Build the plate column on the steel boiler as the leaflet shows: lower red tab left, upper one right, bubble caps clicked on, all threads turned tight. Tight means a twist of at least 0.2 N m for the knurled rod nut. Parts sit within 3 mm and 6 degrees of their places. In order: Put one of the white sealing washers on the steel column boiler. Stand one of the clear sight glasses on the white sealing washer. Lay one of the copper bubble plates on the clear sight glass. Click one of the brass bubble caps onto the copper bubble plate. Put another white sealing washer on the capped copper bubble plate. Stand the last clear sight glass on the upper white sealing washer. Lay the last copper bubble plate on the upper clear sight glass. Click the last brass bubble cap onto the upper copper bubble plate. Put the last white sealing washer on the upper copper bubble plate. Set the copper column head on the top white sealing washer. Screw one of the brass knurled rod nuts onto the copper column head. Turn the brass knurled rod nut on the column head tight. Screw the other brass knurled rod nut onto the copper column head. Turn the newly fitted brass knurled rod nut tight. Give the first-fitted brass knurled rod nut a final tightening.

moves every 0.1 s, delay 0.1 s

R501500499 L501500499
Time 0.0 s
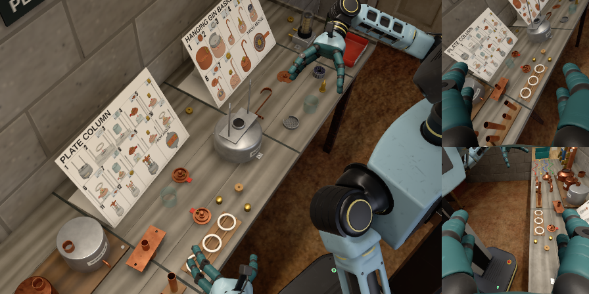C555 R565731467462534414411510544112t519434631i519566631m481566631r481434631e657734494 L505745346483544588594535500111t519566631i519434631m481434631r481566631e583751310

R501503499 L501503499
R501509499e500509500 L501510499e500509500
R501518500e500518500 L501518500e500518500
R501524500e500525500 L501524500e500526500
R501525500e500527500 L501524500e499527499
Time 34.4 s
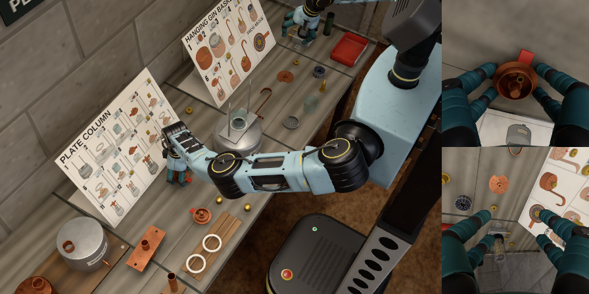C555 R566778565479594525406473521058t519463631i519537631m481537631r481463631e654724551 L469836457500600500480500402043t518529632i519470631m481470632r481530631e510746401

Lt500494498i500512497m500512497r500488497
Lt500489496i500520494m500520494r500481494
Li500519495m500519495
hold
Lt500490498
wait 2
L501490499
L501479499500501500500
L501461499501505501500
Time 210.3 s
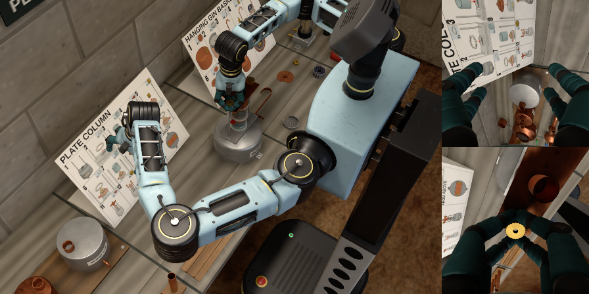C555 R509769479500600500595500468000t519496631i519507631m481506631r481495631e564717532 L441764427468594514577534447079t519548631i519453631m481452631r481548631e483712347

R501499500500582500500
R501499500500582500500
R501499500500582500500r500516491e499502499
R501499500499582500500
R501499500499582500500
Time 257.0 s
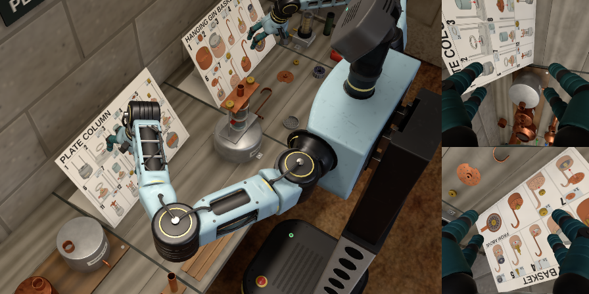C555 R540779558478594525407488465090t518447631i519553631m481553631r481447631e628719544 L441764427468594514577534447079t519548631i519453631m481452631r481548631e483712347

hold
hold
hold
hold
hold
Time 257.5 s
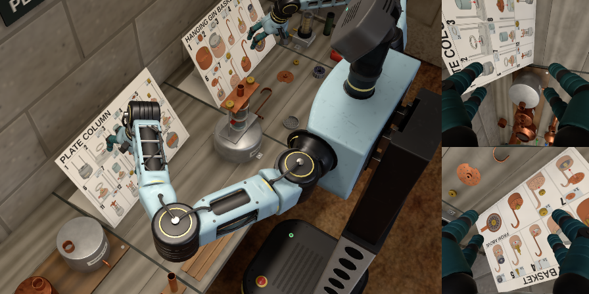C555 R540779558478594525407488465090t518447631i519553631m481553631r481447631e628719544 L441764427468594514577534447079t519548631i519453631m481452631r481548631e483712347

done
